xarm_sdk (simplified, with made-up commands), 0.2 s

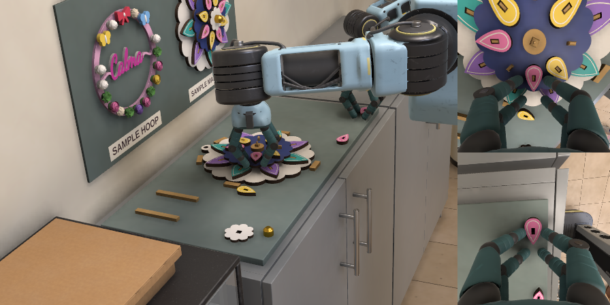R 327 -293 30, 0 0 -100, -100 5 0, 20, tips 18 -19 131, 19 18 131, -19 14 131, -19 -14 131. L 453 67 55, -2 -1 -100, -93 -38 2, 30, tips 18 22 131, 19 -24 131, -19 -19 131, -19 20 131. Base. Camera -178 1299 747, 44 -78 -44, -89 -45 -9
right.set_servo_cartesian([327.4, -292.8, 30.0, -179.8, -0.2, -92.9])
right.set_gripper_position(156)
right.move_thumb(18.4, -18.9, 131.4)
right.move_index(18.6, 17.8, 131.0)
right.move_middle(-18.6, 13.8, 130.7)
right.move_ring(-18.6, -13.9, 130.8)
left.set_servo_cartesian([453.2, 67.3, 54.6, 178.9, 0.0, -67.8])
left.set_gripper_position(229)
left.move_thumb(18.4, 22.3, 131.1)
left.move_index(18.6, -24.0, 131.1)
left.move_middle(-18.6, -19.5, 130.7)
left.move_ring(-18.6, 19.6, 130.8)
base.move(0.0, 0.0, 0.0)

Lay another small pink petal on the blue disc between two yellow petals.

right.set_servo_cartesian([326.3, -292.6, 33.3, -180.1, 0.0, -93.0])
right.set_gripper_position(29)
right.move_thumb(18.4, -14.7, 130.8)
right.move_index(18.6, 14.4, 130.1)
right.move_middle(-18.6, 13.5, 129.9)
right.move_ring(-18.6, -13.6, 129.9)
left.set_servo_cartesian([453.1, 67.5, 57.1, 178.9, 0.0, -67.8])
left.set_gripper_position(209)
left.move_thumb(18.4, 22.2, 131.0)
left.move_index(18.6, -22.1, 131.3)
left.move_middle(-18.6, -20.7, 131.2)
left.move_ring(-18.6, 21.6, 130.8)
base.move(-0.3, 0.3, 0.0)
